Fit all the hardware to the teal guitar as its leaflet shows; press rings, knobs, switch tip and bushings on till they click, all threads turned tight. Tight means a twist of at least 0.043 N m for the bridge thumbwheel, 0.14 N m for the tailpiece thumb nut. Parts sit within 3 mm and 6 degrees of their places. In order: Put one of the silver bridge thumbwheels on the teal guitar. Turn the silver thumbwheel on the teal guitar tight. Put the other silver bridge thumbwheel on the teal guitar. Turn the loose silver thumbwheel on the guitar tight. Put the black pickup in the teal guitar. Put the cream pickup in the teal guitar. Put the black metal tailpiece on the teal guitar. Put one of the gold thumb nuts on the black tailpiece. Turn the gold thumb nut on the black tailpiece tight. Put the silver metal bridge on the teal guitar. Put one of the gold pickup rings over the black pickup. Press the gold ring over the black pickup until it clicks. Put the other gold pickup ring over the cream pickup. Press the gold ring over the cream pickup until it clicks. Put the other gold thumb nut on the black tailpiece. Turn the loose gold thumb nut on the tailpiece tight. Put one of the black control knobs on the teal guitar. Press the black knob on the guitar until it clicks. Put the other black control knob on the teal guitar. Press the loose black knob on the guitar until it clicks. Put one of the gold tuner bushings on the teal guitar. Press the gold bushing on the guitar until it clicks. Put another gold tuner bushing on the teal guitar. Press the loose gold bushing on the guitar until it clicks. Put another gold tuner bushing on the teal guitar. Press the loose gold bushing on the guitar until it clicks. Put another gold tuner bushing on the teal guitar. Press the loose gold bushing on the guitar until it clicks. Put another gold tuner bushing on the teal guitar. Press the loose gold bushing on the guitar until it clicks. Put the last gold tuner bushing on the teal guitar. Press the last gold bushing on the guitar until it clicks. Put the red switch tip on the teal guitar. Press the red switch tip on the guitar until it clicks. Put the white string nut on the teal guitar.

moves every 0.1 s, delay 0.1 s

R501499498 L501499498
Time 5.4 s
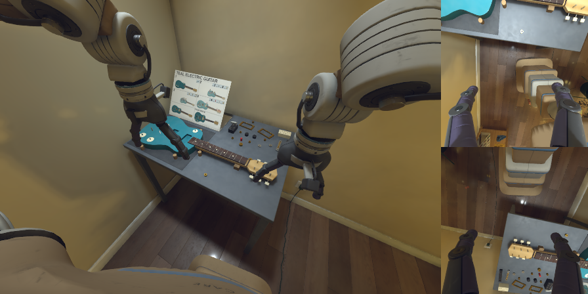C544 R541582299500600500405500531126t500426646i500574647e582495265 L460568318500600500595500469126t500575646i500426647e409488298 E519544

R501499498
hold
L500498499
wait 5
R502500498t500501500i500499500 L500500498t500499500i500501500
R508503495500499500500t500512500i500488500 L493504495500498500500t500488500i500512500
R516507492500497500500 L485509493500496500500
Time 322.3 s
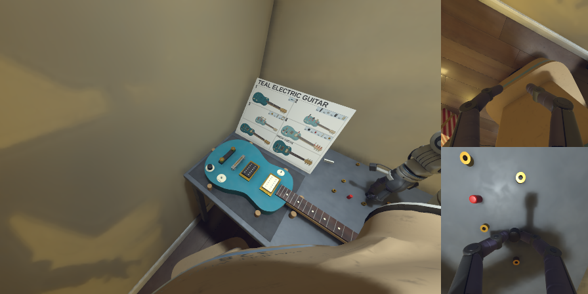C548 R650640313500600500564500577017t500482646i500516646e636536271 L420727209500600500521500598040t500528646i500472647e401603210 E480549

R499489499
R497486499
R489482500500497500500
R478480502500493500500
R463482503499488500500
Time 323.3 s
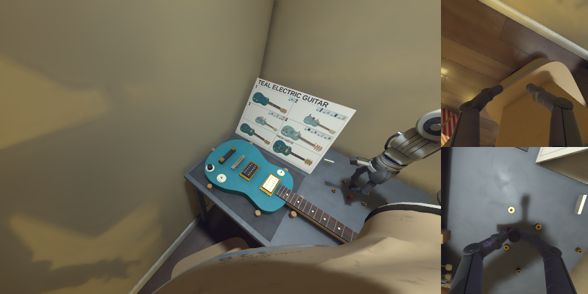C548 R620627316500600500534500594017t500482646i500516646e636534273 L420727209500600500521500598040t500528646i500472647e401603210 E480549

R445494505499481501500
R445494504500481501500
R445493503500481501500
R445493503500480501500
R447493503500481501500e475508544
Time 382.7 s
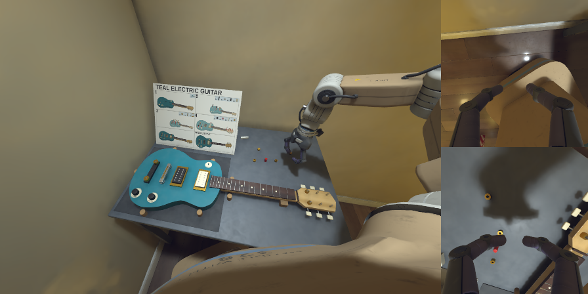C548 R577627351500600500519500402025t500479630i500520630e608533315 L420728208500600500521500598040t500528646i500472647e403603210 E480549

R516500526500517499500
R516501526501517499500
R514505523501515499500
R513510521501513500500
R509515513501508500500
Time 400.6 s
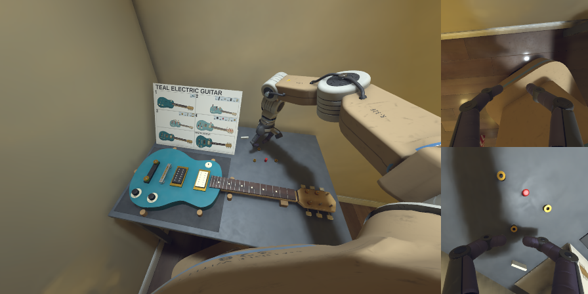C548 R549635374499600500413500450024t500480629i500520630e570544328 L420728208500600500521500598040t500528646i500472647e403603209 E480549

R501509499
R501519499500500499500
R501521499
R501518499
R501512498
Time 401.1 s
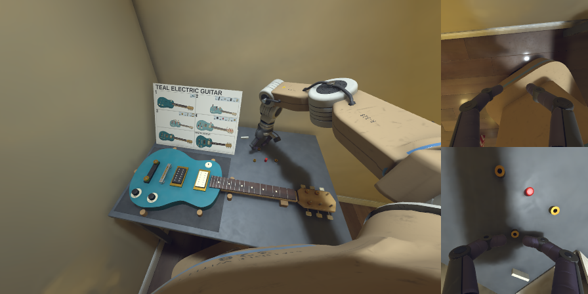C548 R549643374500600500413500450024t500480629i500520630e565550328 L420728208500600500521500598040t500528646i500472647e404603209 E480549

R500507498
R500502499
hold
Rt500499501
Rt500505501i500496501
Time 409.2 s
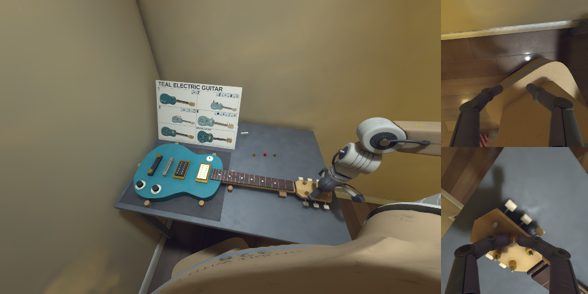C548 R590635309500600500413501450009t500486630i500511630e631540287 L420728209500600500521500598040t500528646i500472647e403603210 E480549

Ri500495498
Ri500496498
Rt500501500i500499500
Rt500499500i500501500
Rt500496500i500503500
Rt500495500i500505500
hold
Rt500497500
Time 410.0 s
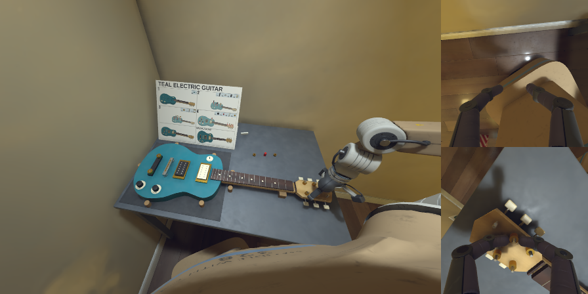C548 R590635309500600500413501450017t500482629i500516630e631540287 L420728209500600500521500598040t500528646i500472647e403603210 E480549

Rt500498500i500502500
Rt500498500i500502500
hold
R500498499t500500501
R500493498
R501488496t500501500
R501490497t500501500
Ri500501501
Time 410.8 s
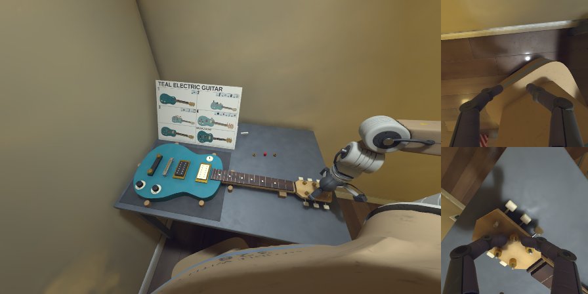C548 R591632308500600501413501450021t500481630i500518630e632540285 L420728209500600500521500598040t500528646i500472647e403603210 E480549

hold
Rt500505500i500496501
hold
Ri500495500
Rt500503500i500495500
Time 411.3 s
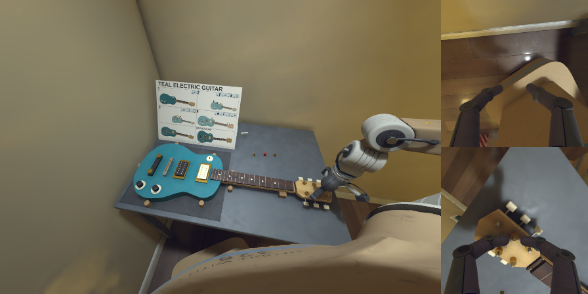C548 R591632309500600500413501450013t500485630i500515631e632540285 L420728209500600500521500598040t500528646i500472647e403603210 E480549

Rt500503500
Rt500498500i500499500
Rt500501499i500496498
Rt500501500i500499500
Rt500502500i500497499
Rt500503499i500495498
R499499499t500501500i500501500
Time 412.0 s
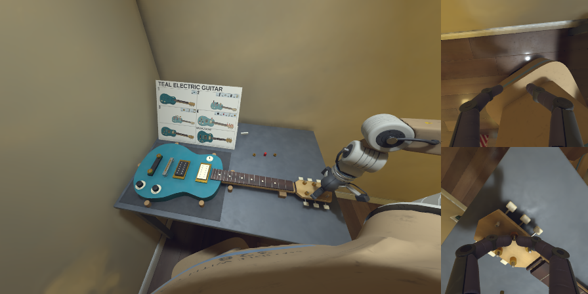C548 R591632309500600500413501450004t500488629i500509630e632540285 L420728209500600500521500598040t500528646i500472647e403603210 E480549

R499503499i500502501
R500508499
R500510499t500500501i500502501
R500512498t500498502
R500513498t500500502i500498501
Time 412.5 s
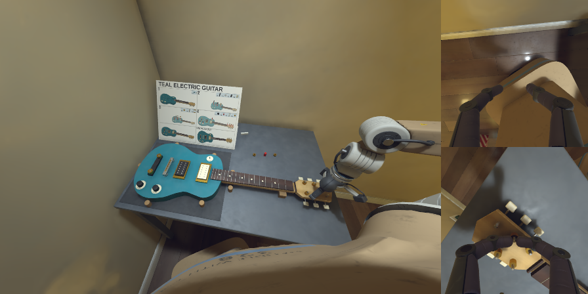C548 R591634309501600501414501450005t500489626i500510627e632540287 L420728209500600500521500598040t500528646i500472647e404604210 E480549

R500514498t500502502i500496501
hold
R501511499t500502504i500497503
R501507499
R501501499
R501497498
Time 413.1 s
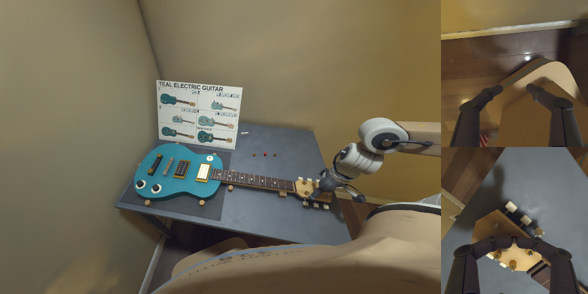C548 R591634309501600501414501450005t500489625i500510626e632540287 L420728209500600500521500598040t500528646i500472647e404604210 E480549

R501495498i500496501
R501495498t500499502i500499501
Rt500494501i500505501
Rt500491502i500509502
Rt500492501i500509502
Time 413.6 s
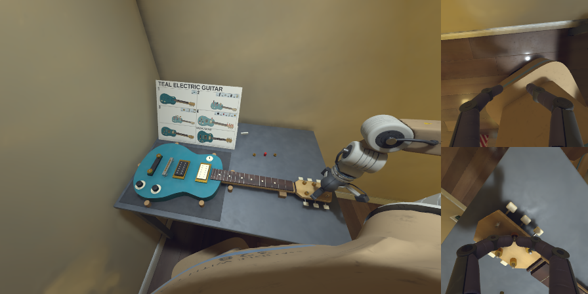C548 R591633308501600501414501450008t500487629i500511629e632540285 L420728209500600500521500598040t500528646i500472647e403603210 E480549

Ri500506501
hold
hold
R499500499
R499504499
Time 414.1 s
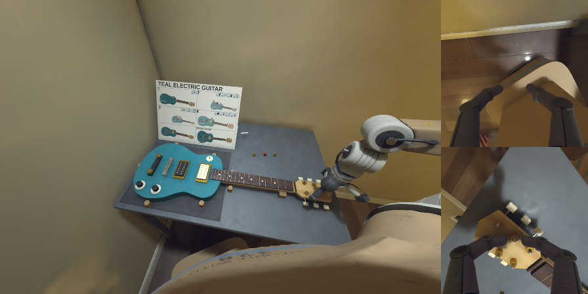C548 R591633308500600500413501450022t500480630i500519631e632540285 L420728209500600500521500598040t500528646i500472647e403603210 E480549

R499507499
R500504500
R500501499
hold
hold
Rt500506500i500495500
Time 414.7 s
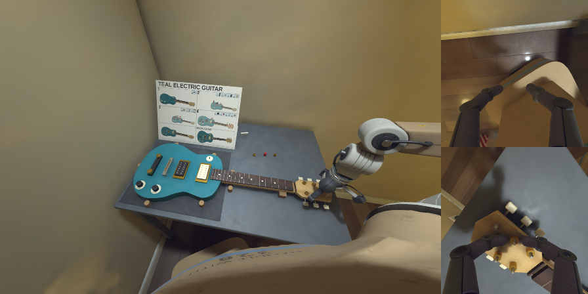C548 R591635309500600501413501450021t500481630i500518630e631540286 L420728209500600500521500598040t500528646i500472647e403603210 E480549

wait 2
Rt500499500i500499500
Rt500500499i500498499
hold
R500498499t500502499i500497499
R500497499
R500496499i500497499
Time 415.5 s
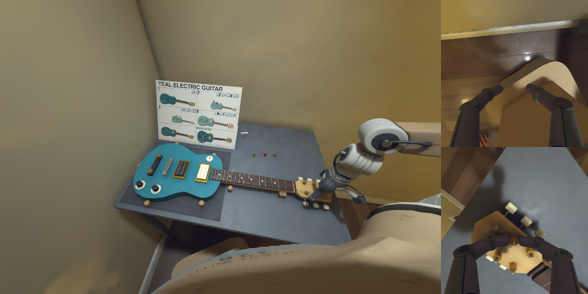C548 R591635308500600500413501450012t500485629i500514630e632540286 L420728209500600500521500598040t500528646i500472647e403603210 E480549

R500495499
R499495499t500501500
R499497500
Rt500501500
Ri500499500
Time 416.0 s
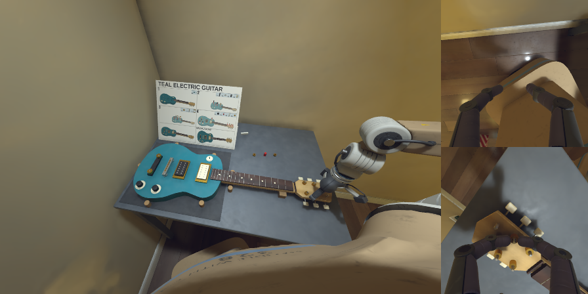C548 R591634309500600500414501450010t500487629i500513630e632540286 L420728209500600500521500598040t500528646i500472647e403603210 E480549

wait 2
Rt500499500i500499500
Rt500497500i500502500
Rt500495500i500505500
R500499499
hold
Rt500498501i500502501
Ri500502501
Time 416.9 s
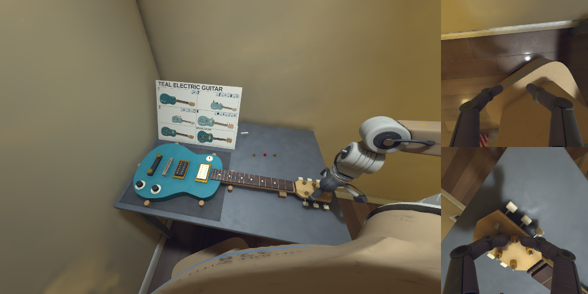C548 R591634309500600500413501450019t500482629i500517630e632540286 L420728209500600500521500598040t500528646i500472647e403603210 E480549

R500497499
R500494499
R499490499
R499486499
R498482503500503500500t500499500i500502500
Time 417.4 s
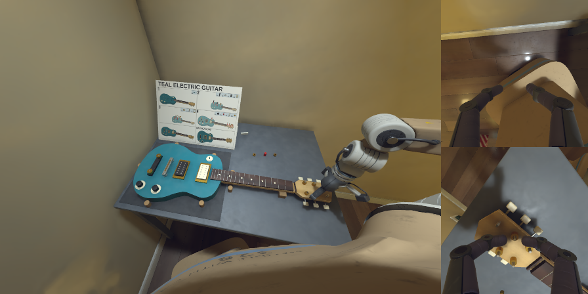C548 R591630309500600501414501450022t500480630i500519630e632540285 L420728209500600500521500598040t500528646i500472647e403603210 E480549

R495480510500509500500
R490483523500519500500
R484491537500530500500t500499500
R481499545500537500500e476493542
R480503548500539500500e472492542 Le500500500
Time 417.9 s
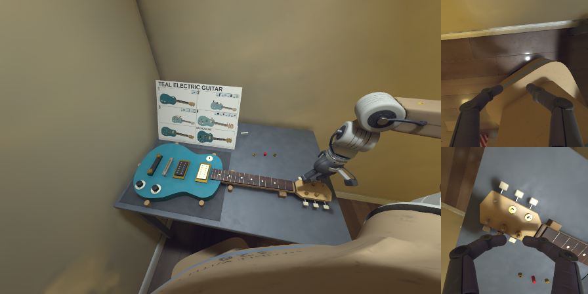C548 R585625323500600500401500489025t500479630i500520631e625538297 L420728209500600500521500598040t500528646i500472647e404604210 E480549

R480503548501539500500
R480503546501538500500
R479504547501539500500
R480504547501539500500
R482506545501537500500
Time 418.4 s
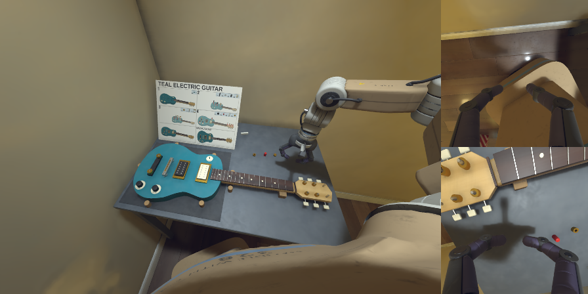C548 R574628349500600499418501558025t500479630i500520631e608537315 L420728208500600500521500598040t500528646i500472647e403603210 E480549

R483508541501534500500
R487512531501526500500
R492516519501516500500
R497514510502509500500
R499506502
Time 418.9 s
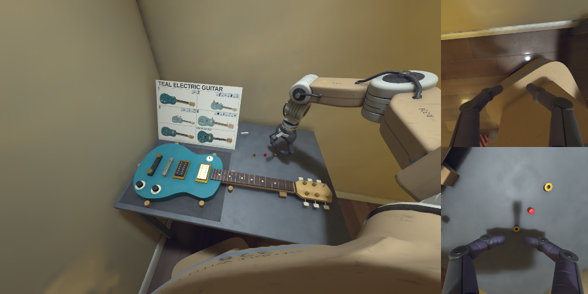C548 R568635364500600500449500586025t500479630i500521631e593542323 L420728208500600500521500598040t500528646i500472647e403603209 E480549

R500501499
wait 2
R500498499
R500500499
R500508499
R500517499499500499500
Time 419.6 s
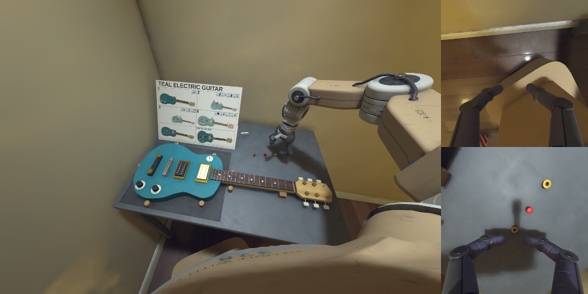C548 R568636364500600501449499586025t500479630i500521631e593543323 L420728208500600500521500598040t500528646i500472647e403603209 E480549

R500520500
R500518499500500500500
R500512499
R500507499
hold
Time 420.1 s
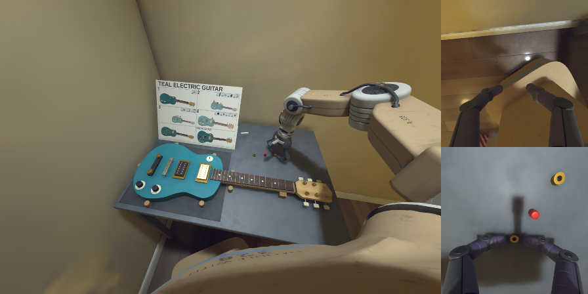C548 R568646365500600500449501586025t500479630i500521631e589548324 L420728208500600500521500598040t500528646i500472647e403603209 E480549

hold
Rt500505500i500496500
hold
hold
Rt500503501i500496501
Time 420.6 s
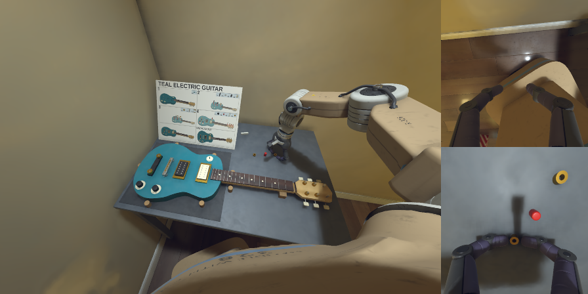C548 R568646365500600500449500586017t500484630i500517630e590548324 L420728208500600500521500598040t500528646i500472647e403603209 E480549

Ri500496501
Rt500502500i500496500
Rt500503500i500495500
Rt500504500i500495500
Rt500499500i500499500
Rt500501499i500496498
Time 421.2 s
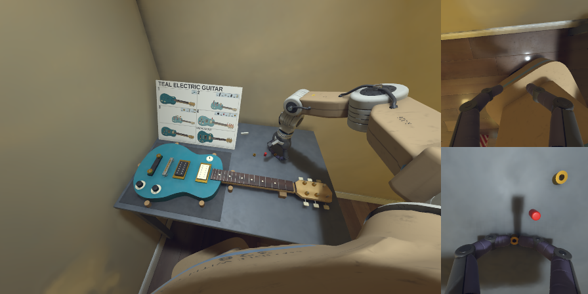C548 R568646365500600500449500586010t500487630i500513631e590548324 L420728208500600500521500598040t500528646i500472647e403603209 E480549

Rt500503497i500493496
Ri500493496
Rt500505498i500493497
Ri500493497
hold
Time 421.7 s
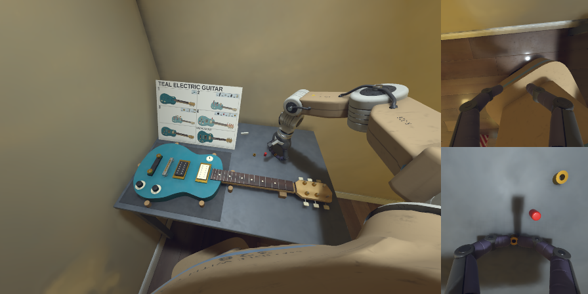C548 R568646365500600500449500586008t500487629i500512630e590548324 L420728208500600500521500598040t500528646i500472647e403603209 E480549

hold
R500497499
R500494499
R500489499e501490500
R500485498e502489501
R503479493
R509476487
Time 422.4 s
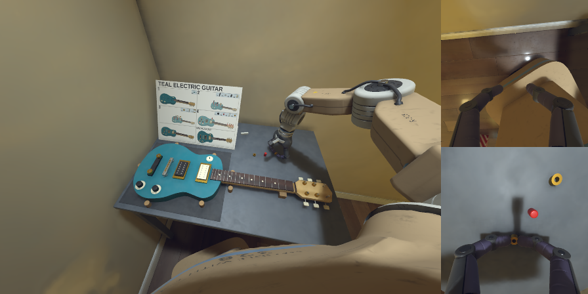C548 R568641364500600500449500586008t500487630i500512630e593544323 L420728208500600500521500598040t500528646i500472647e403603209 E480549

R517477475
R525480464
R528484459
R529486458
R529487458
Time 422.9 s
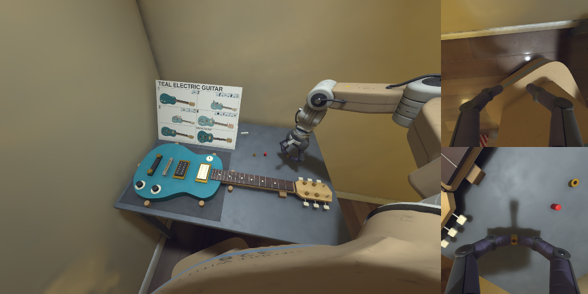C548 R579631348500600501449500586008t500487630i500512630e613539311 L420728208500600500521500598040t500528646i500472647e403603209 E480549

R529487457
R529488458
R528489459
R526492461
R523496466
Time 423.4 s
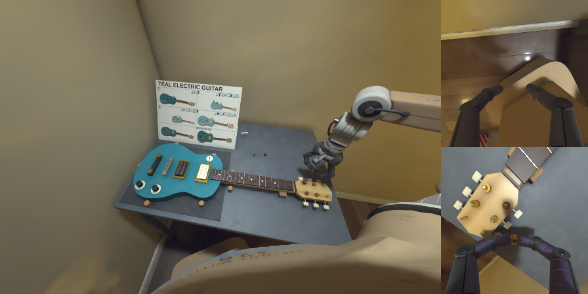C548 R595626327500600501449499586008t500487630i500512630e630539289 L420728208500600500521500598040t500528646i500472647e403603210 E480549

R517504475
R509511486
R504509493
hold
hold
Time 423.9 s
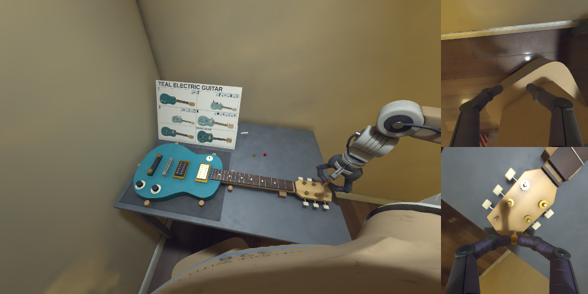C548 R602629318500600500449500586008t500487630i500512630e633539282 L420728209500600500521500598040t500528646i500472647e403603210 E480549

hold
R499501500
R498503501
R498503500
R499502499
R500502499
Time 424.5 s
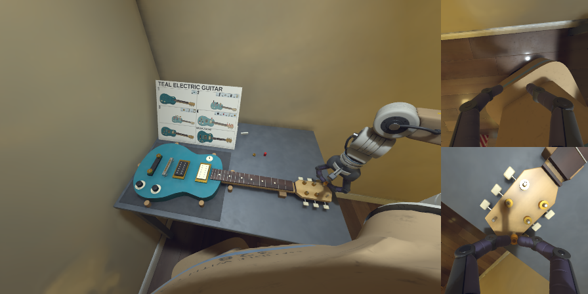C548 R601630318500600500449500586008t500487630i500512630e633539283 L420728208500600500521500598040t500528646i500472647e403603210 E480549

R500503499
R500506499
R500508498
R499506499
R499503499
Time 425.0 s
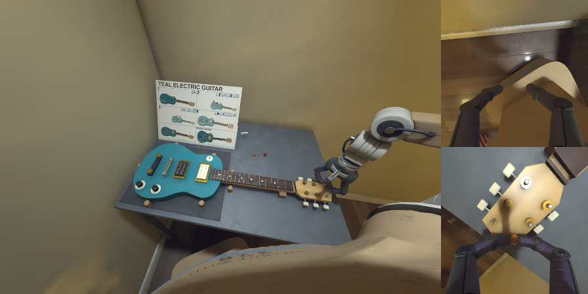C548 R601634318500600500449500586008t500487630i500512630e632539284 L420728209500600500521500598040t500528646i500472647e403603210 E480549

R500501499
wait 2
Rt500503498i500494497
Rt500501499i500498499
Rt500499500i500501500
Rt500497500i500503500
Rt500495500i500505500
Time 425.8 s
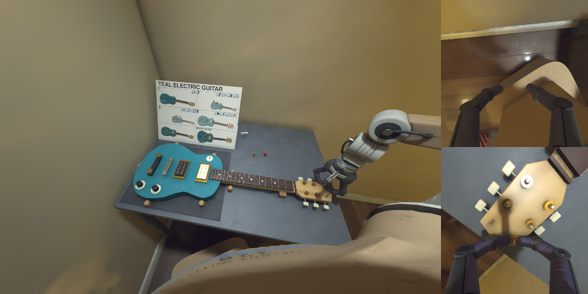C548 R601635318500600500449500586011t500486630i500513630e632540284 L420728209500600500521500598040t500528646i500472647e403603210 E480549

hold
Ri500504500
hold
R499497499
R499492499
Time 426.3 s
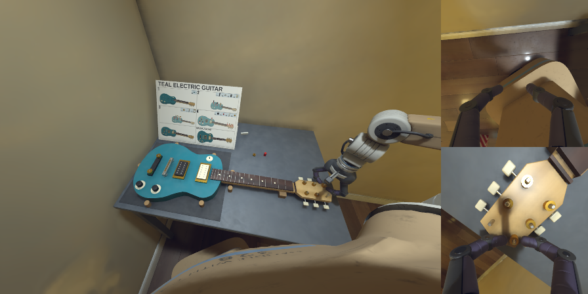C548 R601635318500600500449500586020t500481629i500518630e632540284 L420728209500600500521500598040t500528646i500472647e403603210 E480549

R499488499
R499491499
hold
hold
Rt500506501i500496501
hold
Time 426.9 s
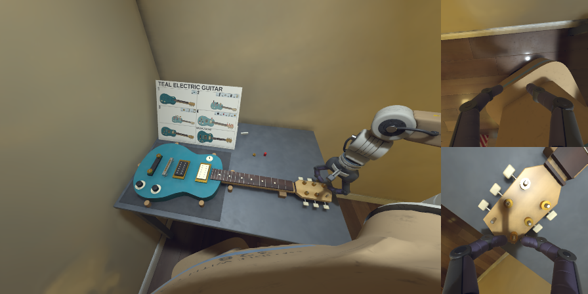C548 R601632318500600500449500586021t500481629i500518630e633539283 L420728209500600500521500598040t500528646i500472647e403603210 E480549

Ri500495500
Rt500503500i500495500
Rt500499499i500498499
Rt500502498i500495497
Rt500499499i500499499
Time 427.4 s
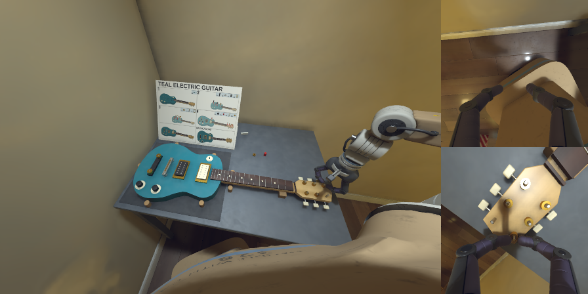C548 R601632318500600500449500586007t500487629i500511629e633539283 L420728209500600500521500598040t500528646i500472647e403603210 E480549

Rt500502499i500496498
Rt500501501i500500502
Rt500501500i500499500
Rt500499501i500502501
R500503499t500501501i500501501
R500507499
R500509499t500501501
R500512499t500499501i500499501
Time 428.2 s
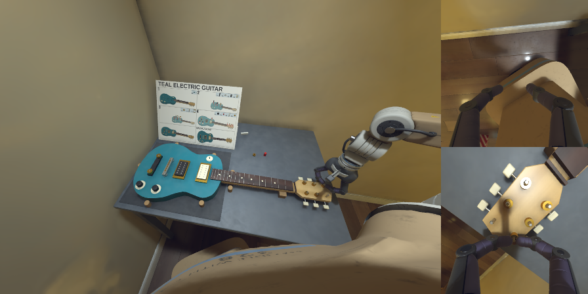C548 R601633319500600500449500586003t500490628i500510628e633539284 L420728209500600500521500598040t500528646i500472647e403603210 E480549

R500513499t500500501i500497500
R500513499t500501502
Ri500497502
hold
R500506498499500500500
